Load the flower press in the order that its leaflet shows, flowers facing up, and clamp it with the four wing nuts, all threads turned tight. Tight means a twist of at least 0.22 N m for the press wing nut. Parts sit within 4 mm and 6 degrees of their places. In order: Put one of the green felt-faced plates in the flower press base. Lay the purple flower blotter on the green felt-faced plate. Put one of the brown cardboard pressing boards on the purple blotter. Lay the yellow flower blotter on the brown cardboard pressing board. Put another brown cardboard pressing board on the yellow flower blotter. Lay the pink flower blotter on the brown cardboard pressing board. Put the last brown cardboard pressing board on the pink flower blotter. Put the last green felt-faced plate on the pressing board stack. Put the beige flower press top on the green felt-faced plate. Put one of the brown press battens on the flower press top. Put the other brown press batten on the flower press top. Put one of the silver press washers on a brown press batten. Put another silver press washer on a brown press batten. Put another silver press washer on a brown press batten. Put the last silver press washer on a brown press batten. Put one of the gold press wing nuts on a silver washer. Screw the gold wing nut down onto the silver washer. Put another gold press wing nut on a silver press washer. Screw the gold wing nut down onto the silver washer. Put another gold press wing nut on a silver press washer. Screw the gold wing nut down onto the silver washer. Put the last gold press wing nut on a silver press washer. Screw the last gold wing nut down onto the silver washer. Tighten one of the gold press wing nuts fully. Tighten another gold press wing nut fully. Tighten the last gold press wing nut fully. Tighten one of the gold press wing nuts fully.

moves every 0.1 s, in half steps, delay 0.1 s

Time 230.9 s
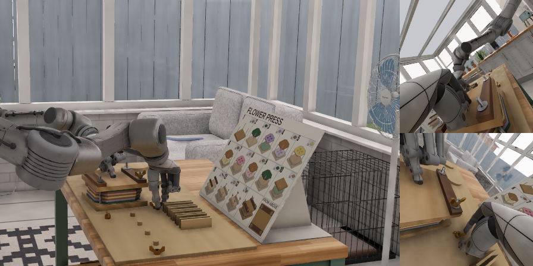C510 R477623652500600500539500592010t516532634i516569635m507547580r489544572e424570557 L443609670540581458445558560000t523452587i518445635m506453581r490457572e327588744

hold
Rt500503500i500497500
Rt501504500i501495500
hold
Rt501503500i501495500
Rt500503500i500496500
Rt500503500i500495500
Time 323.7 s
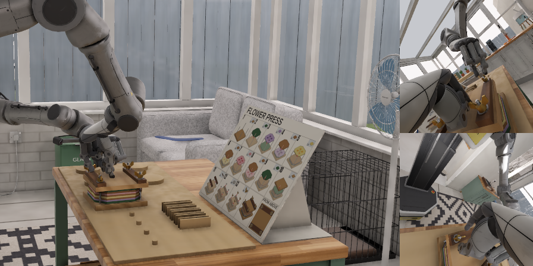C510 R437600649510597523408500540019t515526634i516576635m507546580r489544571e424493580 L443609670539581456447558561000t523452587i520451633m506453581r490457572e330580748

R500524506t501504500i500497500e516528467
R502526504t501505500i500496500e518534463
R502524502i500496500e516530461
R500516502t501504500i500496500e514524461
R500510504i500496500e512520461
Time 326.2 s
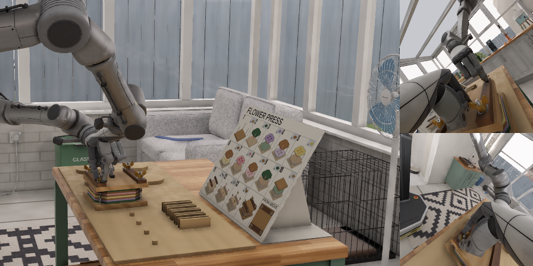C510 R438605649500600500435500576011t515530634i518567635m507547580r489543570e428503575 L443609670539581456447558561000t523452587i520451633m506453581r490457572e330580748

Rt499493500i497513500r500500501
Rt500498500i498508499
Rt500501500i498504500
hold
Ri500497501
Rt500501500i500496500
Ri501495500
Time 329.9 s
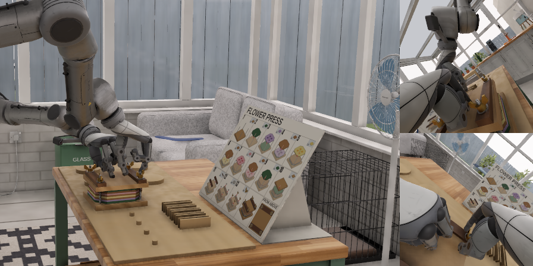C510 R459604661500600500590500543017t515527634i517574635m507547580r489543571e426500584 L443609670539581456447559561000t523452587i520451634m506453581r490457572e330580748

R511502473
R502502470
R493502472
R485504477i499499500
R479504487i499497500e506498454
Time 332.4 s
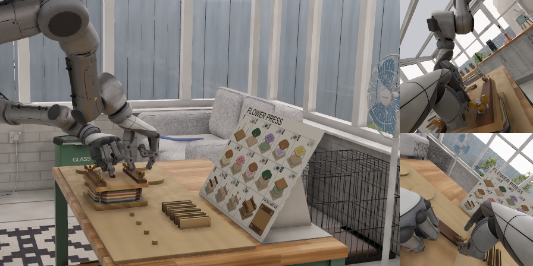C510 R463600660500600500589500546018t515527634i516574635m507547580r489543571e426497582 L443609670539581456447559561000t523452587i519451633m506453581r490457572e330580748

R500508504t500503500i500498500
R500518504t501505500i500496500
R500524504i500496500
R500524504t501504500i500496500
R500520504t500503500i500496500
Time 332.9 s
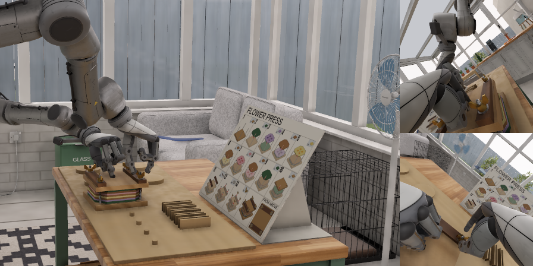C510 R463604660500600500589500546011t515532634i516571635m507547580r489543571e427501582 L443609670539581457447558561000t523452587i519451633m506453581r490457572e330580748

R500514502t500503500i500496500 Li502510495
R500508502t500503500i500495500
Rt501504500i501495500
Ri501495500 Li503512495
Rt501504500i501495500 Li503513494
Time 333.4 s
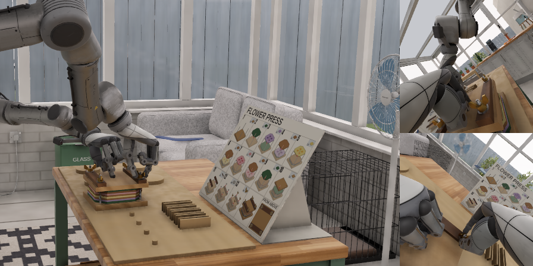C510 R463605660500600500589500546003t516536634i517564636m507547580r489543571e427502582 L443609670539581457447558561000t523452587i519451633m506453581r490457572e330580748

R500504504500508500500t500504499i500496499 Li503512494
R500504504500530500500t502517494i503483493m500500497r500500498 Li502510495
R500504502500548500500t503529487i505472486r500500497e498498506 Li502510495
R498502504500554500500t504533484i506469483m500500496r500500497 Li502509496
R498502504498556500500t504533484i505468483m500500497r500500497 Li502510495
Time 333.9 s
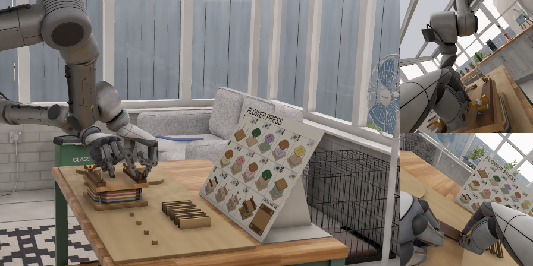C510 R463605660500600501598500518000t517538634i518562635m507547577r489544569e426502588 L443609670539581457447559561000t523452587i520450634m506453581r490457572e330580748

R498502504498556500500t504533485m500500497r500500497
R498502504500556498500t504533485m500500497r500500497 Li500512494
R498502502506556498500t504533484i505469484m500500497r500501497e498504508 Li499511495
R498502502508548498500t504534484m500500497r500501497
R498502504504526498500t504533485m500500497r500501497 Li501511495
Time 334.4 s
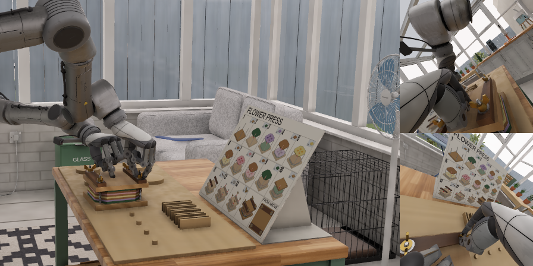C510 R463605660501600505595500469000t517538634i518562635m507547572r489544564e423505598 L443609670539581456447558561000t523452587i519451634m506453581r490457572e330580748

R500502504t504533485m500500497r500501497
R500502504500502500500t504533485m500500497
Rt504533485m500501498r500501498
Rt504533485m500501498r500501499
R498502502504510498500t504533485m500501499
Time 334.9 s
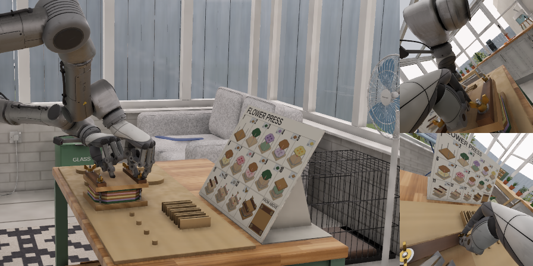C510 R463605660502600505594500465000t517538634i518562635m507548568r489546560e423505598 L443609670539581457447558561000t523452587i520451634m506453581r490457572e330580748

R498502500516532493500t504533485r500501500
R496504500523550487500t504533485
R494504500525556483500t505533484e509510482
R494504500521548485500t505533484
R498504502512528491500t505532485
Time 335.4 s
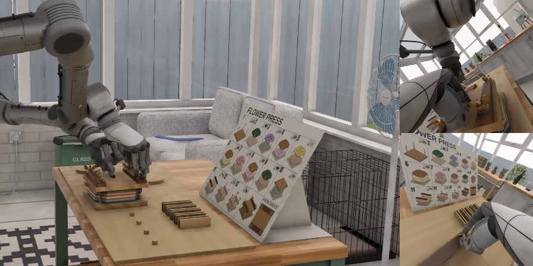C510 R462605659518596520573500432000t517539634i518562635m507548568r489547560e423508600 L443609670539581457447559561000t523452587i520451634m506453581r490457572e330580748

Rt505532485i506468483
Rt505532485
R500502504t505532485
R498504504502506498500t504532485e520518461
R494506508506518492500t504532485e542600426
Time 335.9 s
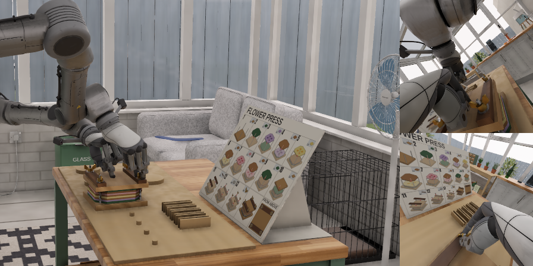C510 R462605660521596521569500428000t517539634i517562635m507548568r489547560e423510600 L443609670539581457447559561000t523452587i520451634m506453581r490457572e330580748

R494504506509530488500t504532485e545678408 Le525510481
R498504504509540490500t504531485e521686433
R498502504506544494500t504531485e496648468
R498504504502532498500t504532485e493590478
R500504502500514498500t504532485
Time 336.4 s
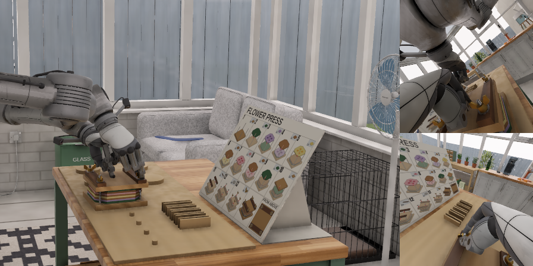C510 R462605660533593516544500410000t517539633i517563635m507548568r489547560e425548594 L443609670539581456447558561000t523452587i520451634m506453581r490457572e330580749

Rt504532485
Rt504532485
Rt504532485
Rt502517494i503483493
Rt500501500i500500501
Rt500499500i500501500
hold
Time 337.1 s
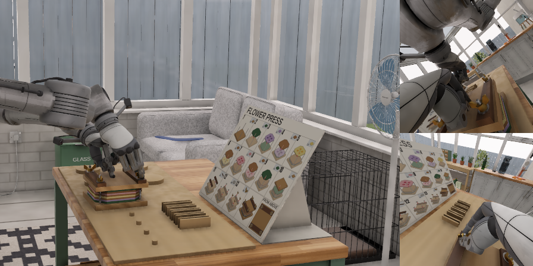C510 R462605660534593516543500410002t516537634i517563636m507548568r489547560e425549594 L443609670539581457447558561000t523452587i520451634m506453581r490457572e330580748

Rt500500499i500501499
hold
Rt499496500i499505500m500500501
Rt498491500i499508500m500500502r500498505
Rt498487500i499509500m500499507
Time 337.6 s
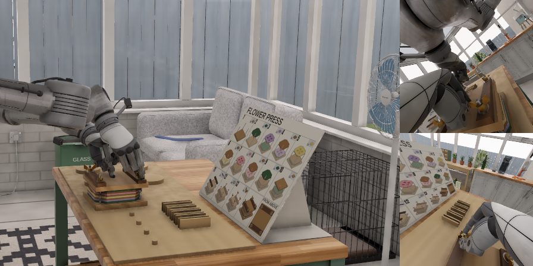C510 R462605660534593516543500410006t516535633i517567635m507548568r489547560e425549594 L443609670539581457447558561000t523452587i520451634m506453581r490457572e330580748

Rt498487500m500499505r500499506
Rt498490501m500499508r500499506
Rt499493501r500499505
Rm500500505r500499504
Rt499496501
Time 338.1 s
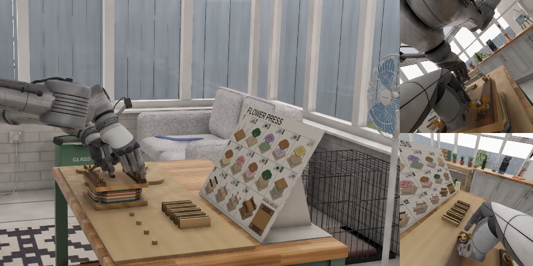C510 R462605659534593516543500410021t514524633i516575635m507547578r489544570e425549594 L443609670539581457447558561000t523452587i520451633m506453581r490457572e330580748

Rt499497501
Rt499498501
Rt500499501
hold
R500496504498496500500t500499501
R502480504498492502500t500499501
R502472504494474504500t500502500
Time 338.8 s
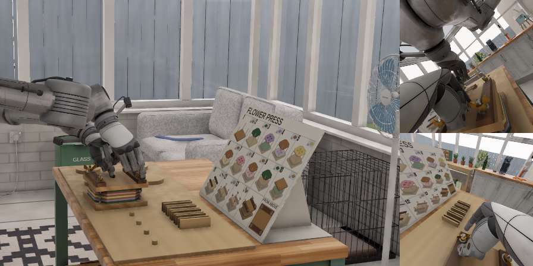C510 R462603660533593517545500411021t514523635i516575635m507547580r489544571e426548593 L443609670539581456447559561000t523452587i520451633m506453581r490457572e330580748

R502480502490446506500
R504492502486426509500t500503499
R506498502485418511500e527460397
R506500504485414511500
R502500504484414509500e519458401
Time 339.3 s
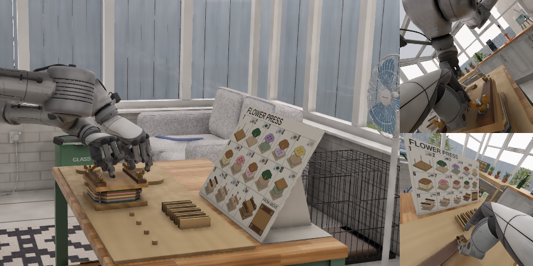C510 R463600660513597519590497457018t515527634i516575635m507547580r489544571e431538579 L443609670539581457447558561000t523452587i520451633m506453581r490457572e330579748

R502502504482414505500
R502500506484414503500
R502502506484412501500e506468412
R500502506484412497500
R500500506486414493500
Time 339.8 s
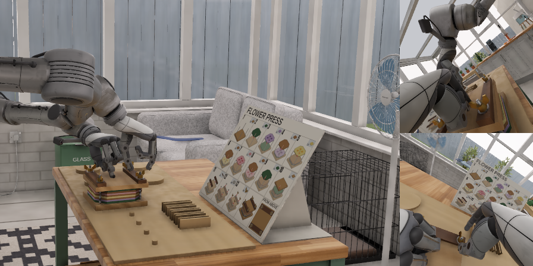C510 R462600660501600506593497537018t515527634i516575635m507547580r489544571e432529566 L443609670539581457447558561000t523452587i520451633m506453581r490457572e330580748

R500502506488414491500e499468436
R500502504489414489500
R498502504491414486500
R496502504491414484500
R496502504493414484500e491428488
